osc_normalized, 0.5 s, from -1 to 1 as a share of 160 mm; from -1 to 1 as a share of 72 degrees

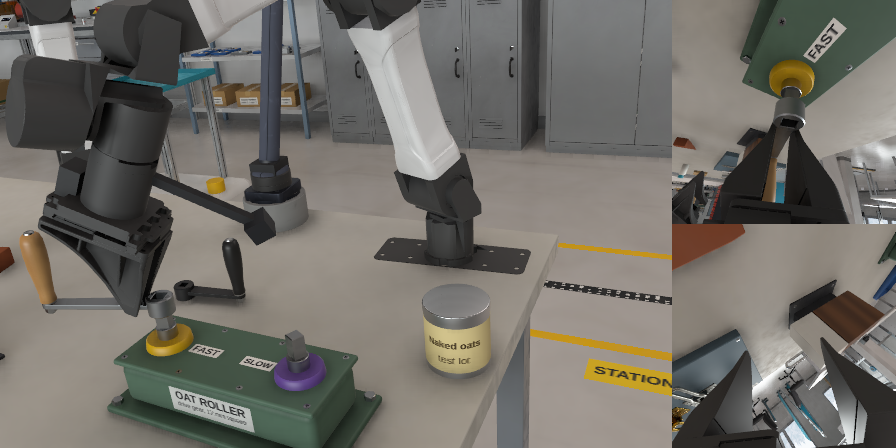R 329 -363 114, 50 50 -71, -13 85 51, 75. L 414 94 107, 15 -42 -89, 96 29 2, 16. Camera 810 520 400, -81 -42 -40, -41 90 -11

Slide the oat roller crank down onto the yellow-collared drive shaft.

[0.000, 0.000, 0.000, 0.000, 0.000, 0.000, -1.00, 0.001, -0.001, -0.093, 0.003, 0.005, -0.001, 0.84]
